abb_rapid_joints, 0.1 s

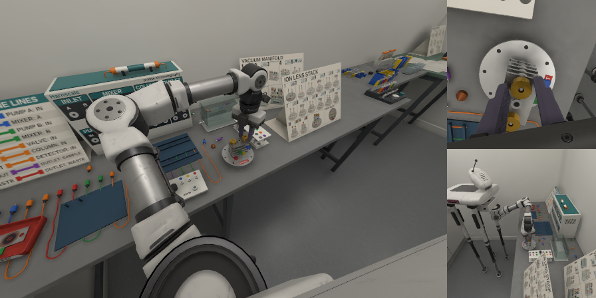R joints -27 110 84 103 69 91 -24, 663 -226 115, 0 0 -100, -80 -59 0, 30. Torso joints 612. Base. Camera 248 -21 505, 67 -18 -71, -26 -96 0
MoveAbsJ [-26.6,109.8,83.7,103.3,69.1,91.2,-24.5], vmax, fine, tool0;
g_MoveTo 30.5;
Set_torso [612.1];
Set_base [0.0,0.0,0.0];

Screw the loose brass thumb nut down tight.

MoveAbsJ [-26.7,109.9,83.8,103.3,69.0,91.0,-53.9], vmax, fine, tool0;
